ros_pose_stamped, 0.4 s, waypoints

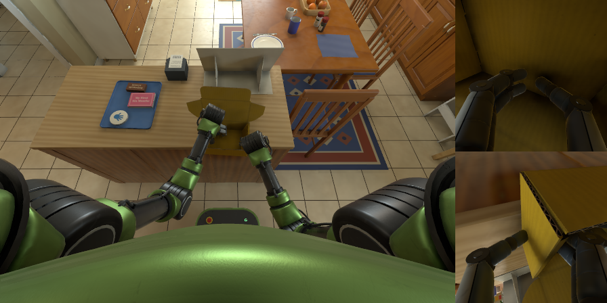R 490 -102 858, 47 28 -83, -8 96 28, 17, tips 0 -12 140, 12 24 145, -12 20 145. L 547 37 845, 22 -37 -90, 4 93 -37, 12, tips 0 15 146, 12 -14 147, -12 -14 146. Base. Head 0 66. Camera 89 0 1636, 41 0 -91, 0 -100 0
right_pose: {position: {x: 0.4899, y: -0.1016, z: 0.8583}, orientation: {x: -0.003, y: 0.958, z: 0.148, w: 0.247}}
right_gripper: {position: 0.0168}
right_thumb: {thumb_x: 0.0000, thumb_y: -0.0117, thumb_z: 0.1405}
right_index: {index_x: 0.0115, index_y: 0.0238, index_z: 0.1453}
right_middle: {middle_x: -0.0115, middle_y: 0.0204, middle_z: 0.1449}
left_pose: {position: {x: 0.5471, y: 0.0370, z: 0.8451}, orientation: {x: 0.000, y: 0.976, z: -0.188, w: 0.112}}
left_gripper: {position: 0.0116}
left_thumb: {thumb_x: 0.0000, thumb_y: 0.0147, thumb_z: 0.1456}
left_index: {index_x: 0.0115, index_y: -0.0141, index_z: 0.1465}
left_middle: {middle_x: -0.0115, middle_y: -0.0139, middle_z: 0.1464}
base: {forward: 0.0000, left: 0.0000, turn_left: 0.000}
head: {pan: -0.004, tilt: 1.150}

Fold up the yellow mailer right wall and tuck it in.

right_pose: {position: {x: 0.4899, y: -0.1016, z: 0.8603}, orientation: {x: -0.004, y: 0.959, z: 0.146, w: 0.244}}
right_gripper: {position: 0.0027}
right_thumb: {thumb_x: 0.0000, thumb_y: 0.0042, thumb_z: 0.1332}
right_index: {index_x: 0.0115, index_y: 0.0065, index_z: 0.1404}
right_middle: {middle_x: -0.0115, middle_y: 0.0030, middle_z: 0.1399}
left_pose: {position: {x: 0.5451, y: 0.0350, z: 0.8311}, orientation: {x: 0.000, y: 0.976, z: -0.191, w: 0.106}}
left_gripper: {position: 0.0337}
left_thumb: {thumb_x: 0.0000, thumb_y: 0.0368, thumb_z: 0.1496}
left_index: {index_x: 0.0115, index_y: -0.0140, index_z: 0.1471}
left_middle: {middle_x: -0.0115, middle_y: -0.0138, middle_z: 0.1470}
